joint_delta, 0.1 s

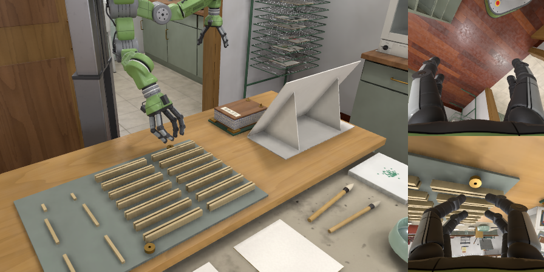R joints 73 -42 36 107 44 -87 -99, 249 -488 70, 43 -35 -84, 64 77 0, 34, tips 18 -25 146, 18 25 147, -18 25 147, -18 -25 147. L joints 24 -24 83 53 58 -146 15, 438 354 168, 0 0 -100, -94 33 0, 126, tips 19 74 147, 18 -74 147, -18 -74 147, -18 74 147. Torso joints 816. Base. Camera 299 -1534 651, 5 87 -49, 100 -4 2

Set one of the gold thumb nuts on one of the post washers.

R500503492494496513492501t500500500i500500500m500500500r500500500 Lt500499500i500500500m500501500r500500500 B500500500
